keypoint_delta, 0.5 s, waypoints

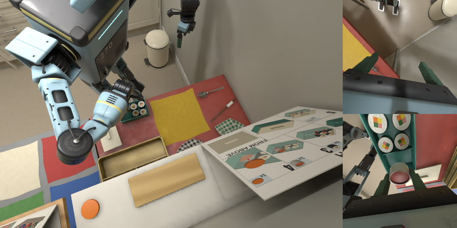R -235 863 325, -24 97 -9, 36 1 -93, 51. L 99 732 701, 0 100 -1, 45 1 89, 110. Base. Camera 964, 4 94 33, 100 -4 0

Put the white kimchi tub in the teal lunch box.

R502515498502500496499500504 L500500500 B500500500
